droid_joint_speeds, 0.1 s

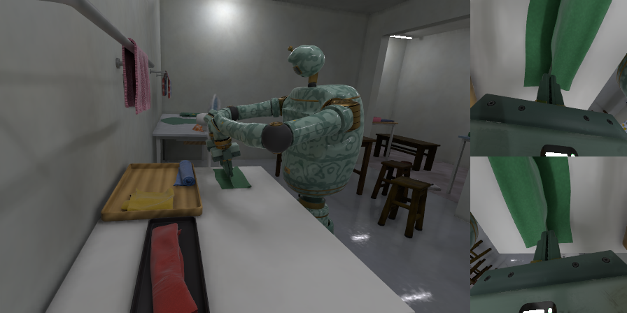R joints 86 24 -84 93 130 -117 18, 450 -82 48, -24 1 -97, 97 1 -24, 2. L joints 86 23 -85 92 131 -117 19, 449 80 48, -25 -1 -97, -97 -1 25, 2. Torso joints 297. Base. Camera 661 1030 386, -23 -94 -26, -97 22 6

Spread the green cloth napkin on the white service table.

[-0.10, -0.08, 0.01, -0.28, -0.07, -0.01, -0.20, 0.96, -0.09, -0.08, 0.02, -0.23, -0.12, 0.02, -0.17, 0.96, 0.000, 0.000, 0.000, 0.00]
